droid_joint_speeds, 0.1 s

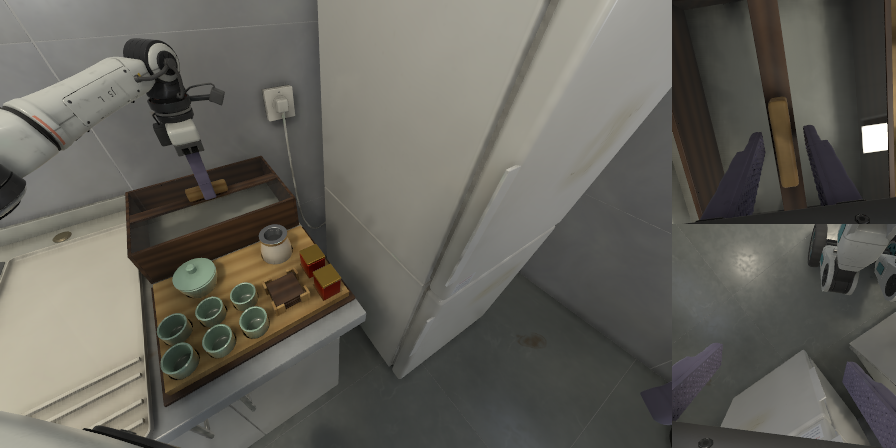R joints 6 110 19 135 121 -93 48, 270 -320 1000, 0 0 -100, 0 100 0, 128. L joints 87 49 -74 58 -99 101 -36, 564 434 913, 0 0 -100, -71 -71 0, 42. Torso joints 300. Base. Camera 150 19 1273, 70 17 -69, 23 -97 0

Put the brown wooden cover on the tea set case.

[-0.01, 0.00, 0.00, -0.01, 0.00, 0.00, -0.01, 0.00, -0.01, -0.03, -0.01, -0.04, 0.00, 0.00, -0.01, 0.99, 0.000, 0.000, 0.000, 0.00]
